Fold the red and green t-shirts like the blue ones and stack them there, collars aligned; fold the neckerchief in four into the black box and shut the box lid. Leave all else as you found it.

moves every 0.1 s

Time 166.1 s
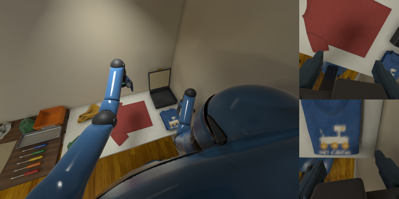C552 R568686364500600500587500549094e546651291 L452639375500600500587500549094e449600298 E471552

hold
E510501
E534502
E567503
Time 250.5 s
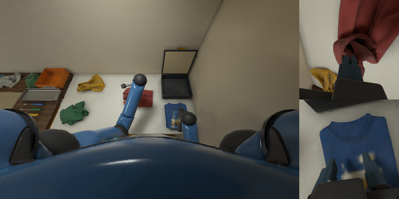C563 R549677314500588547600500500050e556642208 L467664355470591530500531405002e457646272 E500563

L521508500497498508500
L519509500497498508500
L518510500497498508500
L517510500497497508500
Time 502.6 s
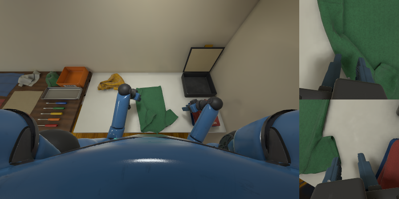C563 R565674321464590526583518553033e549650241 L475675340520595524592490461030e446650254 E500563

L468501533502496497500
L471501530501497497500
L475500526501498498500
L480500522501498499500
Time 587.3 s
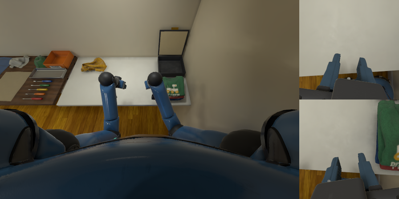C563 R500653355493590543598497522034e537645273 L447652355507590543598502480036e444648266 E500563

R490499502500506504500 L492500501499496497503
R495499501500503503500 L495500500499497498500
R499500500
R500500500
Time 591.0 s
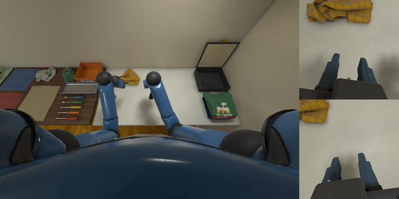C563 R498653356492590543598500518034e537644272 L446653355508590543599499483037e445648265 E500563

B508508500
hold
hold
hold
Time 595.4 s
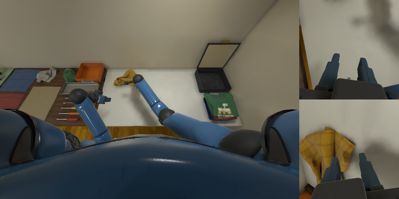C563 R468686384483587546532549419037e523633290 L423655330515590541594499466037e443650249 E500563

R496504504500502502500
R498502501501501501500
hold
R500499500500500500500
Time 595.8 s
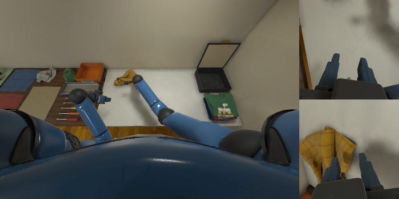C563 R467687385483587547530550419037e522633291 L423655330515590541594499466037e443650249 E500563

R500500500
R500500500
hold
R500501501
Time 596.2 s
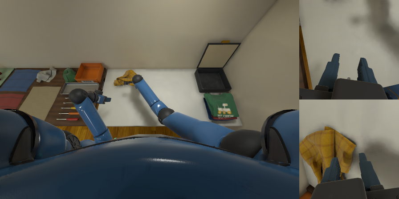C563 R467687385483587547530550419037e522632291 L423655330515590541594499466037e443650249 E500563

R500504502
R499507503
R499509504
R499510505
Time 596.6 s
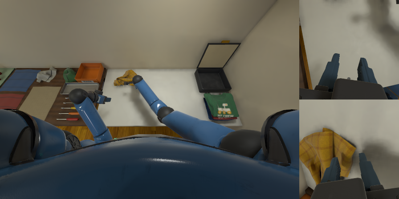C563 R467691387483587547530550419037e521631293 L423655330515590541594499466037e443650249 E500563

R499510505
R499508505
R498505506500500500497
R498503506
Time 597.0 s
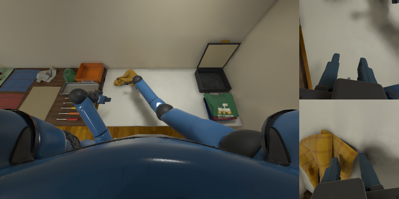C563 R466694389483587547530550419038e520628296 L423655330515590541594499466037e443650249 E500563

R499501505500500500495
R499502505
R498502505
R499501503501500500494
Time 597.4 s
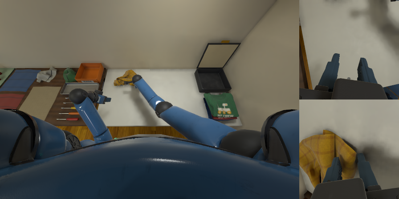C563 R465694391483587546530549419032e518626298 L423655331515590541594499466037e443650249 E500563

R500502502501500500490
R500502500500500500493
R500501499500500501491
R500501499
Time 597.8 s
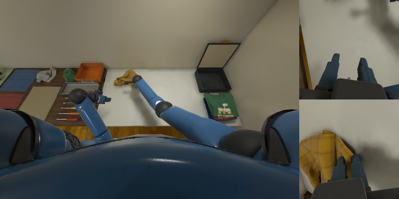C563 R466695391482587547530550419014e518626298 L423655330515590541594499466037e443650249 E500563

R501501499500500500497
R500501499
R500501498500500500496
R500501498
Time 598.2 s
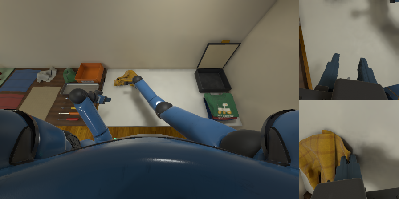C563 R466696390482587547530550419004e519626298 L423655330515590541594499466037e443650249 E500563

R501501499500500500504
R500501500
R500501500500500500495
hold
hold
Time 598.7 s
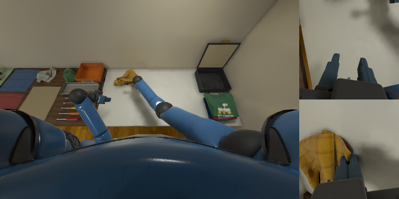C563 R466696390482586547530550419006e519626298 L423655330515590541594499466037e443650249 E500563

hold
hold
hold
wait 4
R501500498
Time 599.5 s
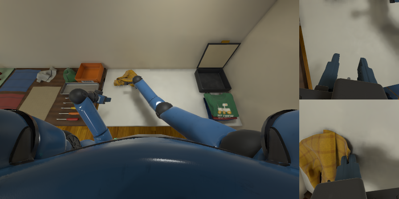C563 R465696391482586548530551419002e519626298 L423655330515590541594499466037e443650249 E500563

R502496498
R502490498
R503484497
R503483497
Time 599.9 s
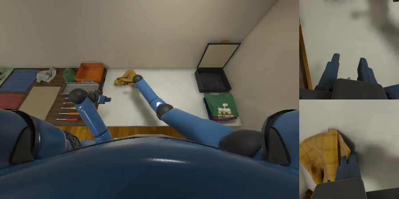C563 R466693389482587547530550419002e520629295 L423655330515590541594499466037e443650249 E500563

R502486498
R501492499
hold
R500499500
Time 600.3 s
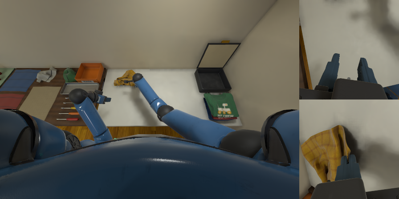C563 R467688389482587547530550419002e521630294 L423655330515590541594499466037e443650249 E500563

hold
hold
R500499499
R502496498
R504492497501500500500
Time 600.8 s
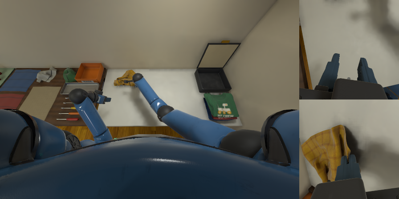C563 R467687388482587547530550419002e521630294 L423655330515590541594499466037e443650249 E500563

R508486496503500501500
R511480494504500501500
R513475492504500502500
R515471491505500502500
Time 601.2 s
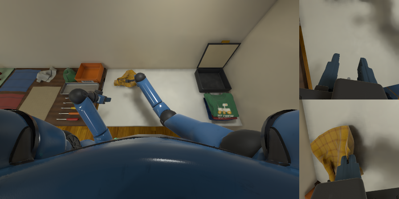C563 R472678386480584551529555422002e526636288 L423655330516590541594499466037e443650249 E500563

R516469491505500502500
R515468491505500501500
R514468492505500501500
R513469493506501502500
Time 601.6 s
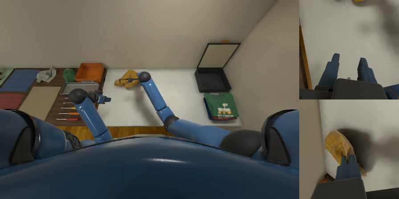C563 R478664382478579558528562426002e531640282 L423655330516590541594499466037e443650249 E500563

R511470493506500502500
R510470494505500502500
R509469494505500502500
R509468495506500502500
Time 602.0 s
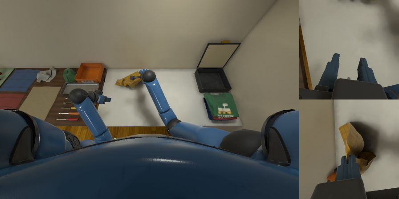C563 R483651379476573564525569432002e534642278 L423655330515590541594499466037e443650249 E500563

R509467495506500502500
R509466495506499502500
R508466495507499502500
R508465495507499503500
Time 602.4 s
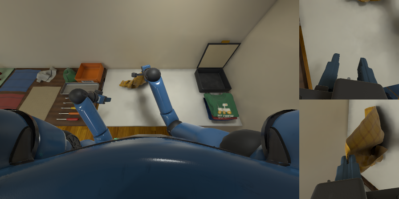C563 R487636376473565571524576439002e535643277 L423655330515590541594499466037e443650249 E500563

R508465495506499503500
R507464496506499503500
R507465496506500502500
R507465496507500502500
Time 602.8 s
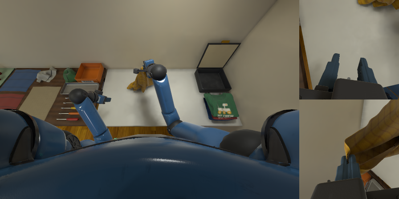C563 R490620374469557576521582447002e535642279 L423655330515590541594499466037e443650249 E500563

R507466497506499502500
R506465497506499502500
R506464497506499503500
R506464498506499503500
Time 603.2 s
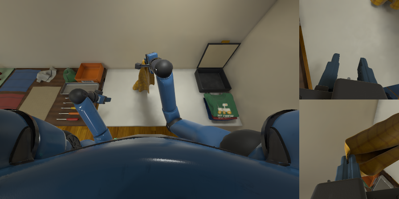C563 R493605373466549581519587455002e534640283 L423655330515590541594499466037e443650249 E500563

R507461498506499502500
R507459498506500502500
R506458498506500503500
R506458498506499503500
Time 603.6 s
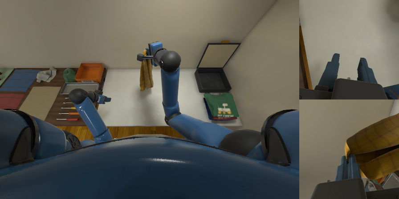C563 R496587372464540584515592463002e532636291 L423655330515590541594499466037e443650249 E500563

R506459498506499503500
R506460498506499503500
R505463498506499502500
R505466499505499502500
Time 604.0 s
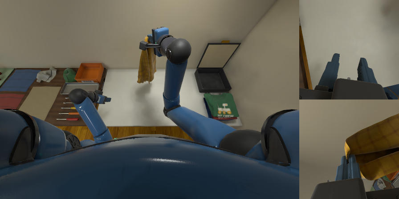C563 R499569371461531587512595472002e530628301 L423655330515590541594499466037e443650249 E500563

R504471499505500502500
R503476499504500502500
R502483499
R502489499502500501500
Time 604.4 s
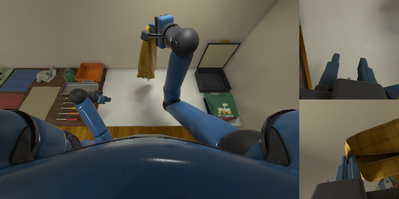C563 R500559371460525588510597477002e529623307 L423655330515590541594499466037e443650249 E500563

R501495500
R500498500
hold
hold
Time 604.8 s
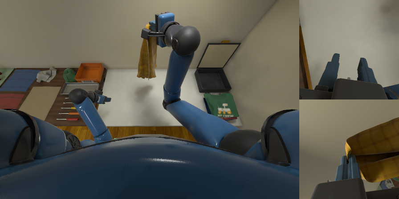C563 R500557371460524589510597478002e528622307 L423655330515590541594499466037e443650249 E500563

hold
hold
hold
hold
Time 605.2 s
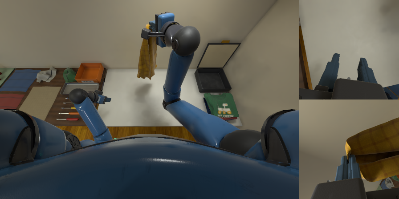C563 R500558371460524589510597478002e528622307 L423655330515590541594499466037e443650249 E500563

hold
hold
hold
hold
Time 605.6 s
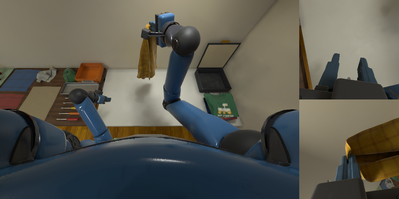C563 R500558371460524589510597478002e528622307 L423655330515590541594499466037e443650249 E500563

hold
hold
hold
hold
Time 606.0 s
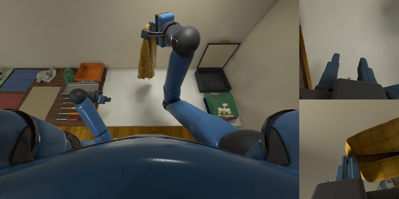C563 R500558371460524589510597478002e528622307 L423655330515590541594499466037e443650249 E500563

hold
hold
hold
hold
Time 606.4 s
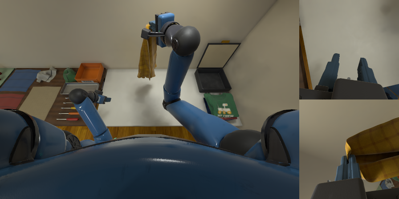C563 R500558371460524589510597478002e528622307 L423655330515590541594499466037e443650249 E500563

hold
hold
hold
hold
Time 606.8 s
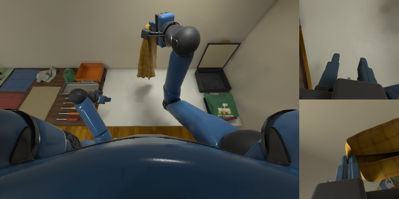C563 R500558371460524589510597478002e528622307 L423655330515590541594499466037e443650249 E500563

hold
hold
hold
hold
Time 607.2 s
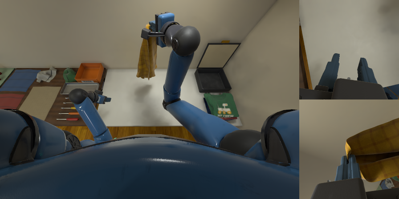C563 R500558371460524589510597478002e528622307 L423655330515590541594499466037e443650249 E500563

hold
hold
hold
hold
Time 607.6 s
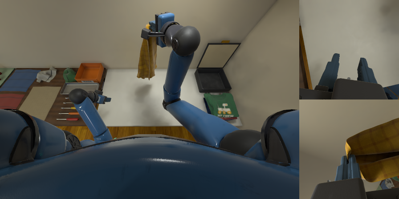C563 R500558371460524589510597478002e528622307 L423655330515590541594499466037e443650249 E500563

hold
hold
hold
hold
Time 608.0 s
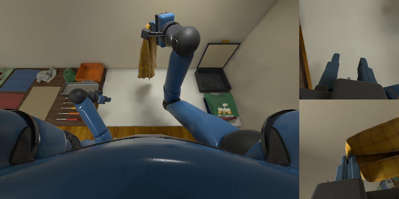C563 R500558371460524589510597478002e528622307 L423655330515590541594499466037e443650249 E500563

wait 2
R500501501 L503499502501500500500
R500502503 L507498505502500499500
R500503505 L513497508504500498500
R500505507 L519496512505500498500
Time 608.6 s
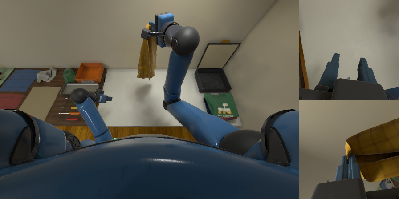C563 R500558372460524589510597478002e529623307 L425655332516589543594499466037e443650248 E500563

R501507510499500499500 L523495515507500498500
R501507512 L526494517508500497503
R500508513 L529494519509500496500
R500510515 L531494520509500496500
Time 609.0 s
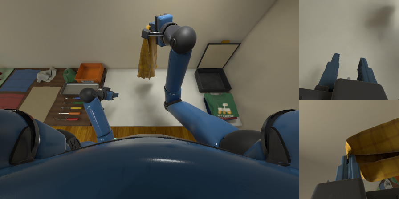C563 R500562377460525588511597477002e531624306 L438652340520582554594499466037e444650246 E500563

R500510515500500500500 L532493519510500497500
R500510516499500500500 L532493518510500497500
R500510516 L530494516509500497500
R500510516 L528494515508500497500
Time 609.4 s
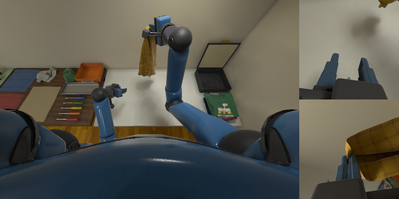C563 R500567385460526588511597476002e533625305 L452650348523573564594500467040e445650244 E500563

R500510515 L527495513508500497500
R500510515499500500500 L527495512508500497500
R500509513 L528495511508499498500
R500507512 L530495511508498498500
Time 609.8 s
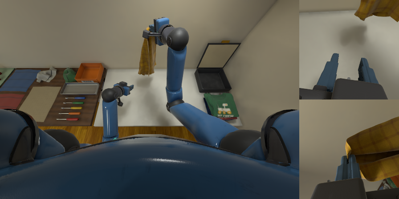C563 R500571391460527588511596475002e534626305 L464647354525564573595500467040e444650243 E500563

R501506510 L531495511509497497500
R501505508 L531494511509496497500
R500504506500500499500 L530494511508496497500
R500502504 L528495511508497498500
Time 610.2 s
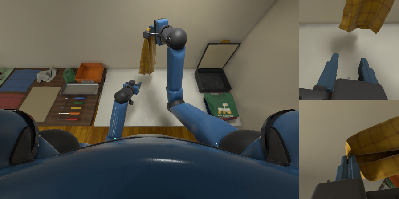C563 R500574395460527588511596475002e535626305 L477645359523553581596500473040e444650243 E500563

L526495509507497498500
L524496508506497498500
L521497506506497498500
L518497505505498498500
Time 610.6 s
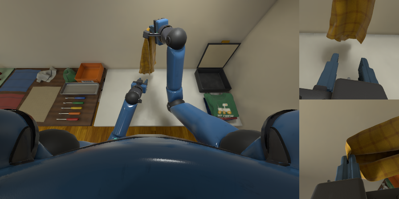C563 R500574396461528588512596475002e535626305 L488644363520544587598500478040e445650246 E500563

L512497504503499499500
L507498502502499499500
L503499501
L501500500
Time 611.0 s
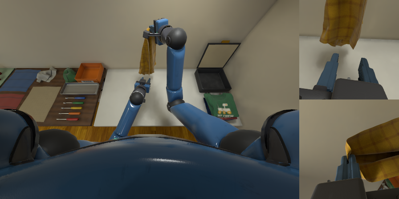C563 R500574396461528588512596475002e535626305 L492643364519541589598499479040e445650247 E500563

hold
hold
hold
hold
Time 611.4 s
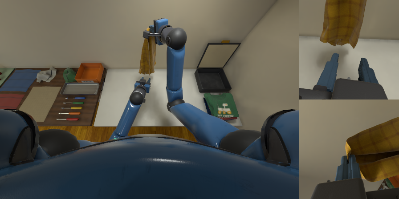C563 R500574396461528588512596475002e535626305 L492643364519541589598499479040e445650248 E500563

hold
hold
hold
hold
hold
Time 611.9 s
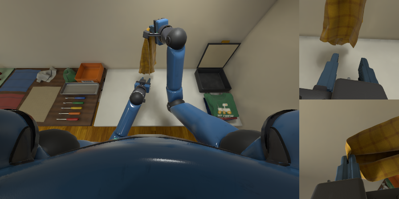C563 R500574396461528588512596475002e535626305 L492643364519541589598499479040e445650248 E500563

hold
hold
hold
hold
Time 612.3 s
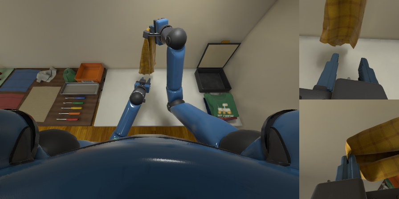C563 R500574396461528588512596475002e535626305 L492643364519541589598499479040e445650247 E500563

hold
hold
L502499502500498500500
L503499504500496500496
R500500500 L505500506500495500500
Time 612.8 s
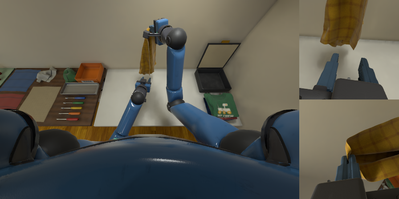C563 R500574396461528588512596475002e535626305 L493643365517541590598499482040e446650249 E500563

L506501508500493500494
L507499511500492500500
L507499512500493500500
L506499511500494501500
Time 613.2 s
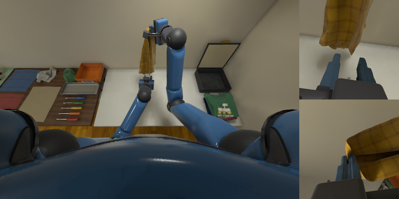C563 R500574396461528588512596475002e535626305 L495643370507541591600499493034e451650255 E500563

L504500511500496501500
L502501511500498500500
L500502512500499499497
L500504512
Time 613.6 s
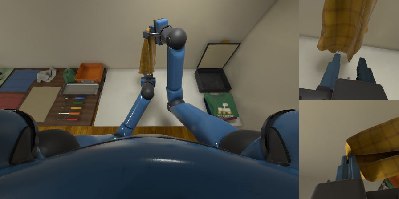C563 R500574396461528588512596475002e535626305 L496643375503541591600499497034e454649260 E500563

L501505512
L501506512
L500506511
L500505508
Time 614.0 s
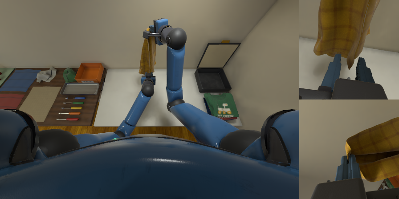C563 R500574396461528588512596475002e535626305 L497646381503541591600499497031e455648263 E500563

L500503505
hold
hold
L500500499500500500493
hold
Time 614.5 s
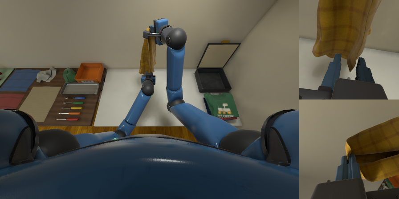C563 R500574396461528588512596475002e535626305 L497647382503541591600499497031e455648264 E500563

hold
hold
L500500500500500500494
hold
